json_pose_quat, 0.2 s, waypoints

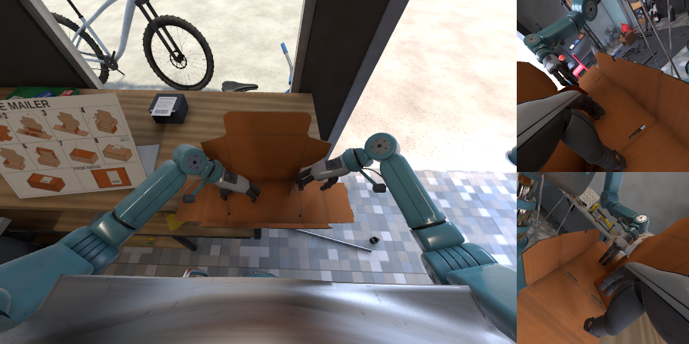R 420 -164 47, 1 14 -99, -1 99 14, 55, tips 15 11 124, 21 82 125, 4 81 125. L 389 70 17, 1 -1 -100, -1 100 -1, 78, tips 15 0 125, 21 -93 125, 4 -93 126. Base. Head 1 57. Camera 121 1 593, 54 1 -84, 2 -100 0
{"right": {"position": [0.420, -0.164, 0.047], "rotation": [0.008, -0.004, 0.998, 0.069], "gripper": 0.055, "thumb": [0.015, 0.011, 0.124], "index": [0.021, 0.082, 0.125], "middle": [0.004, 0.081, 0.125]}, "left": {"position": [0.389, 0.070, 0.017], "rotation": [0.007, -0.004, 1.000, -0.006], "gripper": 0.078, "thumb": [0.015, 0.000, 0.125], "index": [0.021, -0.093, 0.125], "middle": [0.004, -0.093, 0.126]}, "base": [0.000, 0.000, 0.000], "head": [0.025, 1.001]}

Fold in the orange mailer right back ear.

{"right": {"position": [0.433, -0.132, 0.046], "rotation": [0.038, -0.007, 0.997, 0.069], "gripper": 0.056, "index": [0.021, 0.083, 0.125], "middle": [0.004, 0.083, 0.125]}, "left": {"position": [0.388, 0.073, 0.007], "rotation": [0.002, -0.004, 1.000, 0.003], "gripper": 0.063, "thumb": [0.015, -0.005, 0.126], "index": [0.021, -0.088, 0.126], "middle": [0.004, -0.091, 0.126]}}
